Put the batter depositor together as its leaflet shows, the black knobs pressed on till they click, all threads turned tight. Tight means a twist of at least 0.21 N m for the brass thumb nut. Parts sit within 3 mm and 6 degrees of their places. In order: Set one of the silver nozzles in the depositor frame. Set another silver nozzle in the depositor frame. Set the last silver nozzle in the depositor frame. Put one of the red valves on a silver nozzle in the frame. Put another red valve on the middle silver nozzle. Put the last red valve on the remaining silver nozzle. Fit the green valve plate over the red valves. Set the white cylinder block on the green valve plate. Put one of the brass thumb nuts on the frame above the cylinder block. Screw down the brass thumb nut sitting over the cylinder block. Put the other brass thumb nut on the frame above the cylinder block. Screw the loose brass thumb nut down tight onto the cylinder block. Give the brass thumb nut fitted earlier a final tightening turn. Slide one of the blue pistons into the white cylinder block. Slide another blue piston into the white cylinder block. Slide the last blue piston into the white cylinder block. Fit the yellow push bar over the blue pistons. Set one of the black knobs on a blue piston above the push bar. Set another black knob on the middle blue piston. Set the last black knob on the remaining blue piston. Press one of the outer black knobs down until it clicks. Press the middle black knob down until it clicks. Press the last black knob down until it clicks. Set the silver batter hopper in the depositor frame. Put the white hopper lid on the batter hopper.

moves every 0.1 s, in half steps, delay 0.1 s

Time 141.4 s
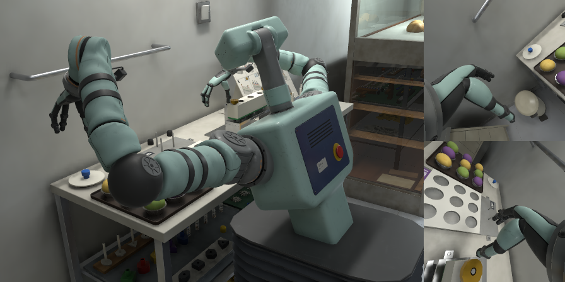C521 R502605618500600500406500465070t513498604i520580605m505580605e592584636 L420578476500600500585500447081t513510603i518411604m503410605e466577409

R512468503t500512500i500488500m500488500
R523478508
R534488510t500505500i500498500m500498500
R539494513t500501500i500498500m501499500
R540496516t500503500i500496500m501496500
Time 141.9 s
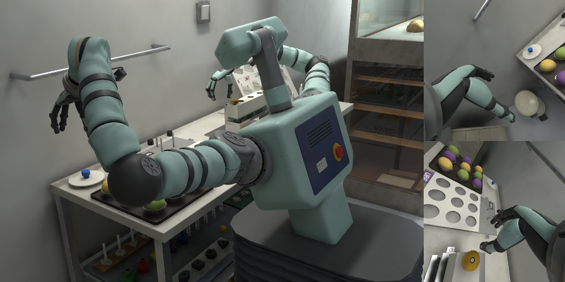C521 R506600620500600500406500465045t513511605i520568605m505568605e596581635 L420578476500600500585500447081t513510603i518411604m503410605e466577409

R538496515t500503500i500498500m500498500
R535500513t500510499i500495500m500495500
R533508512t499500500i501500500m500500501
R525516509t500505500i500496500m500497500
R512524503t500497500i500501500m500500501
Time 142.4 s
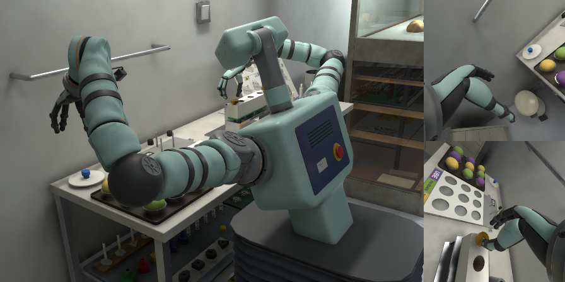C521 R516601624500600500406500465034t513517604i520564605m505564605e608575628 L420578476500600500585500447081t513510603i518411604m503410605e466577409

R504522500i499500500m500499500
R503510499i500501500
hold
hold
hold
Rt500505500i500495500m500494500
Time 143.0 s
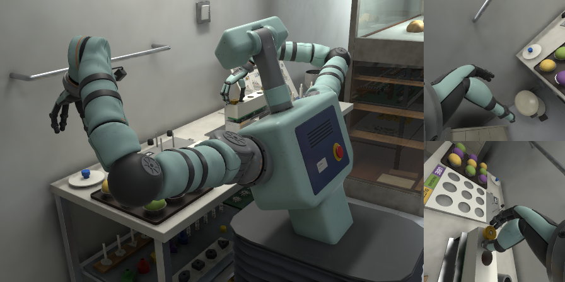C521 R517605624500600500406500465037t513514604i520564605m505564606e610573626 L420578476500600500585500447081t513510603i518411604m503410605e466577409

hold
Ri500495500
Rt500504500i500495500m500494500
Rt500503500i500495500m500494500
Rt500504500i500495500m500497500
Rt500504499i500498499m500497498
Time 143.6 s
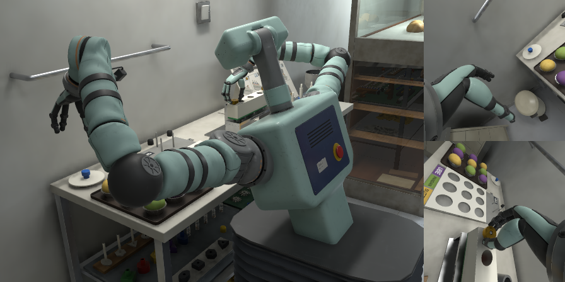C521 R517605624500600500406500465024t513519605i520556606m506556606e610573626 L420578476500600500585500447081t513510603i518411604m503410605e466577409

Rt501515496i499494498m499493496
R503498499t502524492i498489496m499488494
Rt502526491i498488496m499487494
R501496498500516500500i498487496m500486495
R501496498500542500500
R503496499500560500500
R503496499499566502500t503526491i498489497
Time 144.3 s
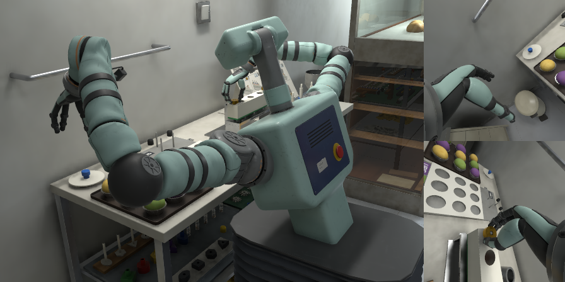C521 R517606624500600500401500486021t512521604i520555605m506555605e612572625 L420578476500600499585500447081t513510603i518411604m503410605e466577409

R503496499501568503500
R503498499500568500500
R503498499498568499500
R503498499500568500500
R503498499500568500500t507525491m498485493e443552551
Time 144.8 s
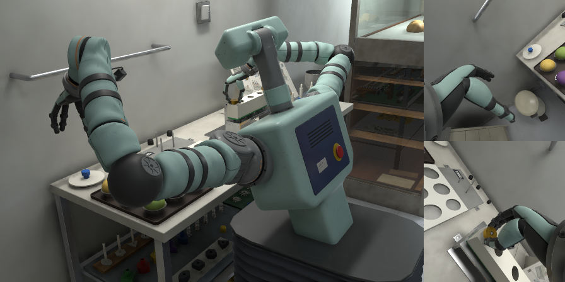C521 R517606624500600500412500548021t510522604i520555605m506556606e612570624 L420578475500600500585500447081t513510603i518411604m503410605e466577409

R504498500499570502500
R503498499500554500500
R503496499500526500500
hold
hold
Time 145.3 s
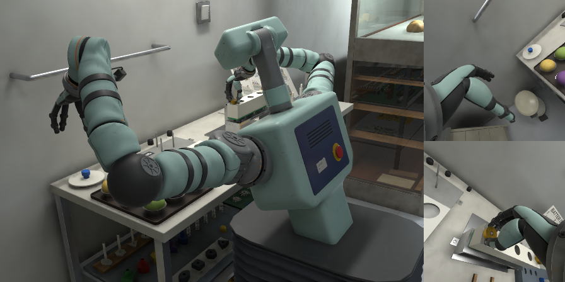C521 R517605624500600500441499581021t509522604i520555605m504556605e599579633 L420578476500600500585500447081t513510603i518411604m503410605e466577409

Rt509525491i498488496
Rt505513496i499494498m501492497
Rt499500500i499500500m500499500
Rt500499500i500501500m500501500
Rt500499500i499502500m499501500
Rt501499500i500502500m500502500
Rt501498500i500503500m500502500
R503498499t502494500i500507500m501506499
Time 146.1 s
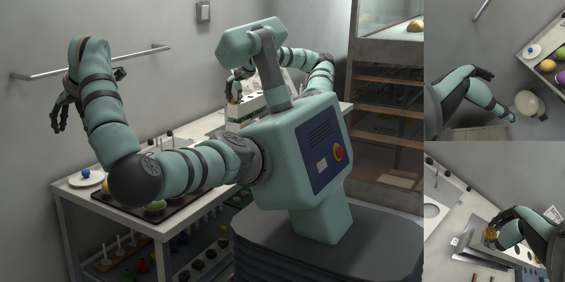C521 R517605624500600500441500581026t509519604i520558605m504559606e599579633 L420578475500600500585500447081t513510603i518411604m503410605e466577409

Rt503496500m501505499
Ri500504500m501503500
Rm501501500
R503498499500480500500i500499500
R503500499498446499500
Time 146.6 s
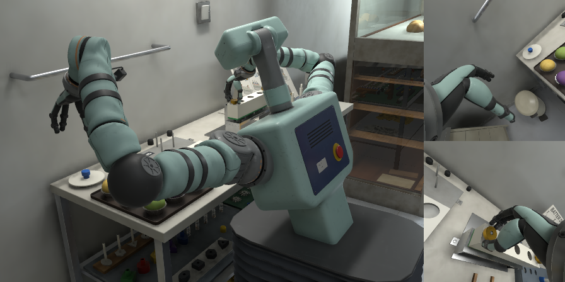C521 R517606624500600500439500579036t512515604i520564605m505563605e599579633 L420578476500600500585500447081t513510603i518411604m503410605e466577409

R506498499500424500500
R503494499502416501500
R500492500501414503500t501500500
R499496502501414503500
R501498503499416502500
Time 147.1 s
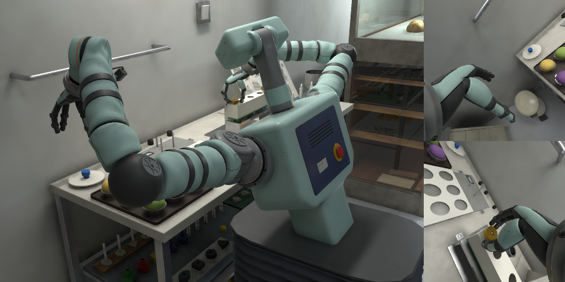C521 R517605624501600500402501518035t512515604i520563605m505563605e613569622 L421578475500600500585500447081t513510603i518411604m503410605e466577409

R503496502499416502500
R503496499501434503500
R503498499502468501500
hold
R502496497500500500500
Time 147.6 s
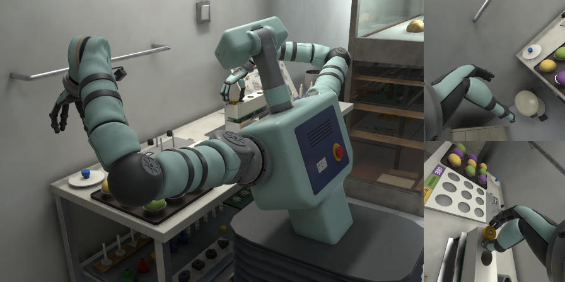C521 R517606625499600500407499464035t513515604i520563605m505563605e610573626 L420578476500600499585500447081t513510603i518411604m503410605e466577409

hold
Rt500505500i500494500m500495500
hold
Ri500494500m500495500
Rt500499500i500494500m500495500
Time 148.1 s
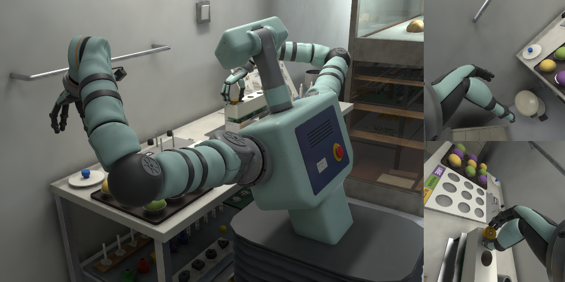C521 R517605624499600500406499465028t513518604i520558606m505559605e610573626 L420578476500600499585500447081t513510603i518411604m503410605e466577409

Ri500494500m500495500
Ri500496500m500495500
Ri499500499m500495500
Rt501508499i499494498m500497498
Rt502524494i498487496m499491496
Rt503529491i498484495m499488494
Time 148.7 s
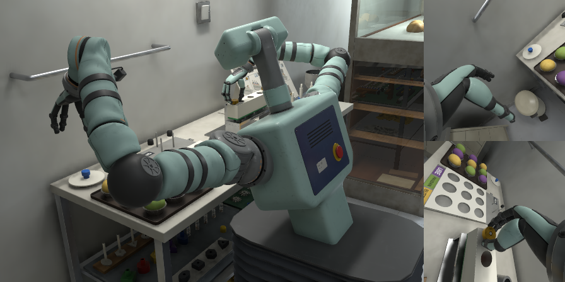C521 R517605624499600500406499465024t513518604i520554605m505554605e610573626 L420578476500600500585500447081t513510603i518411604m503410605e466577409

R503498499500512500500
R503498499500532500500t504527491i497483494m500486494
R503496499500544500500
R503498499500548500500t507530488i495482493m499485493
R504498500500550500500t509535485i495482492m498482491
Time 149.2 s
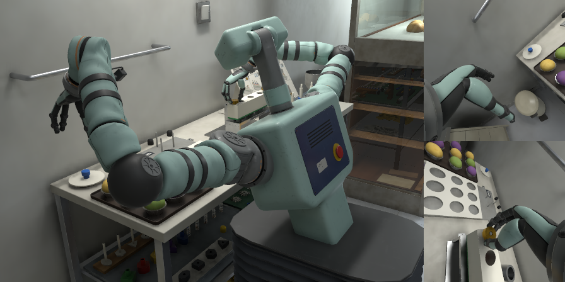C521 R517605624500600500401500489020t509520604i522551605m506554605e612571624 L420578475500600500585500447081t513510603i518411604m503410605e466577409

R503498502500550500500t508531488i496484494m499484493
R504498505500550500500t509534486i497483493m500482491
R504498505500550500500t509537482i495483492m502480489e494510510
R505498503500550500500t511537482i494483492
R506498502500550500500i494482491m503481490
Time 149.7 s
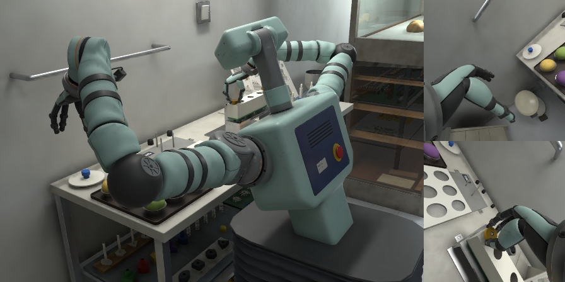C521 R517606624500600500406500535018t507522604i520551605m501553605e613569622 L420578475500600500585500447081t513510603i518411604m503410605e466577409

R505498503501550498500t512535483
R507498504500550500500e453548544
R504498500500550500500e444540540
R501496498501550498500t512534483i490481490
R503496499500550500500
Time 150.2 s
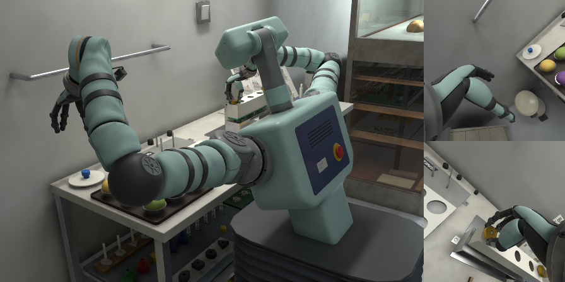C521 R517606624500600500432500574015t506524603i526548604m502554605e604578631 L420578476500600500585500447081t513510603i518411604m503410605e466577409

R504496500500550500500t517534483i491481490m502479489
R505496503501540498500
R508496503501520498500
Rt521534483
hold
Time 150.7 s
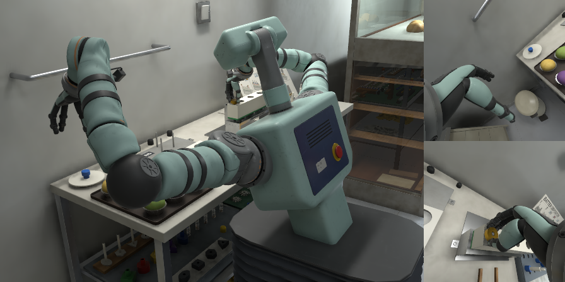C521 R516606624500600501458499591016t503524602i521549605m503556606e593579635 L420578475500600500585500447081t513510603i518411604m503410605e466577409

hold
R504498500500500500500t522535482i495479489
hold
Rt523535482m501476488
hold
R503498499500500500500
